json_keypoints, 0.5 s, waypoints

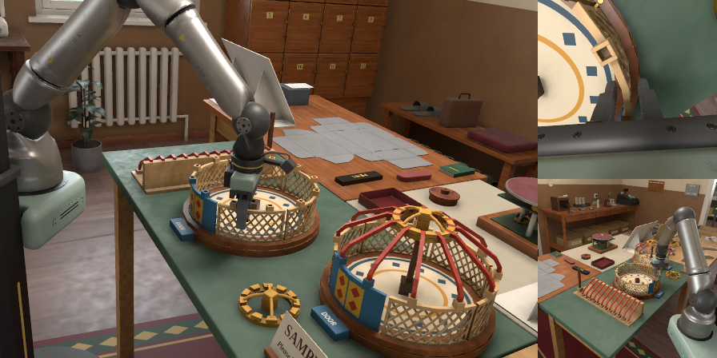R 29 -512 62, 0 0 -100, -100 -4 0, 26. Base. Camera -963 -712 596, 91 14 -39, 19 -98 10
{"arm": {"points": [28.8, -512.0, 182.2, 52.1, -511.6, 62.3, 6.5, -513.3, 62.1]}, "base": [0.0, 0.0, 0.000]}

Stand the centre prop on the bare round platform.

{"arm": {"points": [77.9, -506.9, 265.0, 101.8, -508.6, 145.2, 56.1, -510.4, 144.8]}, "base": [-0.2, -0.2, 0.000]}
